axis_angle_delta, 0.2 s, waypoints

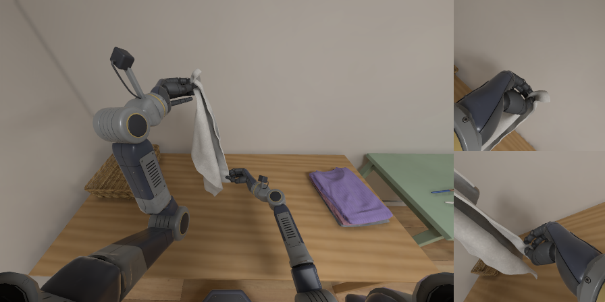R 560 -4 1050, 14 95 -27, 99 -14 2, 0, tips 16 46 121, 26 56 125, 3 57 124, -12 52 122, -28 54 109. L 574 97 1463, 61 -79 -6, -79 -61 2, 0, tips 14 -46 121, 20 -61 125, 4 -61 125, -12 -57 122, -28 -58 109. Base. Head 0 42. Camera 118 0 1615, 74 0 -67, 0 -100 0

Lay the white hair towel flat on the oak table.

right position: 0.7 -1.5 0.2; rotation: -0.98 -0.18 -0.07 3.9; thumb: 0.4 2.5 -1.4; index: -0.6 -1.6 -0.7; middle: 0.1 -0.8 -0.4; ring: 0.0 0.0 0.0; little: 0.1 0.1 0.0
left position: 0.6 1.1 -0.8; rotation: 0.27 0.43 0.86 2.9; gripper: 0.0; thumb: 0.5 -2.5 -1.4; index: 0.0 1.8 -0.8; middle: 0.1 0.9 -0.4; ring: 0.0 0.2 -0.1; little: 0.0 0.0 0.0
base: 0.0 0.0 0.0
head: 0.0 0.1
